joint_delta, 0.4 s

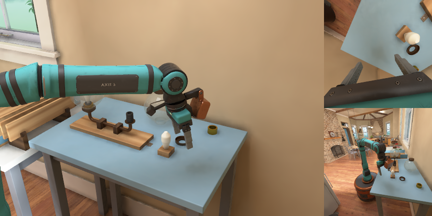R joints 2 1 95 1 73 -4, 712 -19 143, 20 1 -98, -3 100 0, 92. Base. Camera 362 -842 698, 28 85 -44, 95 -32 -1

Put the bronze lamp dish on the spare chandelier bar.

R411522502479418587500 B500500500
